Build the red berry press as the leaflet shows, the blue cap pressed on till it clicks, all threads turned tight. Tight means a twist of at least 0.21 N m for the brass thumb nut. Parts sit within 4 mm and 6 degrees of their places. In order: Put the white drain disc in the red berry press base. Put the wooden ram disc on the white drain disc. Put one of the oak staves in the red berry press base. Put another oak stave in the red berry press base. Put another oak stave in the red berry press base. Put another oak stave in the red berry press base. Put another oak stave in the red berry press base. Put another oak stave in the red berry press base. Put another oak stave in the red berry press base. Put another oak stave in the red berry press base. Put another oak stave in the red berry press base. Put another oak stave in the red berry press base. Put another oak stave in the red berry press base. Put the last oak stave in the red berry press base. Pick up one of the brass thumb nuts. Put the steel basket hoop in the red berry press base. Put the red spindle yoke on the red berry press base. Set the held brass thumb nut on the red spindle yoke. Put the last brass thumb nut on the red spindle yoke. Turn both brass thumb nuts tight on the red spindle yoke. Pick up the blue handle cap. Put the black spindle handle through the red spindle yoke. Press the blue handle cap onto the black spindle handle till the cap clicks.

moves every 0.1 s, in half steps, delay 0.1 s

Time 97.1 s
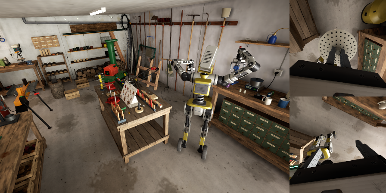C529 R761646639500600499588499453110e755614578 L666701751500600500600500508016e596638731

B430505430
B432504432
B434503434
B437503437
B440504440
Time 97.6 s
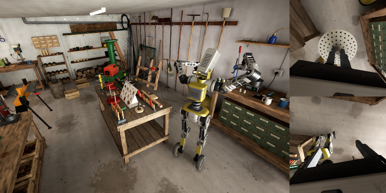C529 R738646579500600499572499431110e710614516 L677701712500600500598500480016e605638710

B443504443
B446503445
B449502449
L500500500 B452502452
B456502456
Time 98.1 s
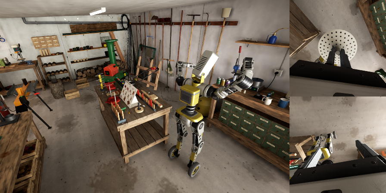C529 R711646541500600499557499418110e671614485 L677701684500600500592500461016e607638696

B460501460
B464501464
B468501468
R501500502 B473501472
L499500503 B477500477
